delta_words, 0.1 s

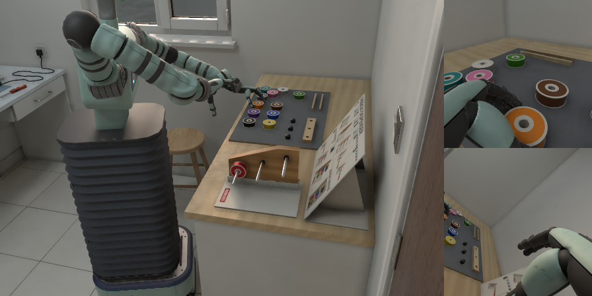R -22 535 1198, 33 87 37, 58 -50 64, 81, tips 13 -10 103, 18 89 104, 3 90 105. L 133 848 1851, 45 72 -53, -76 0 -64, 59, tips 13 -2 105, 17 -74 105, 4 -73 105. Base. Camera 875, -2 51 86, 100 5 0

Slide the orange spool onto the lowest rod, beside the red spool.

R right 0 tipaway 0t500500500i500500500m500500500 L close 9t500495500i500505500m500505500 B500500500
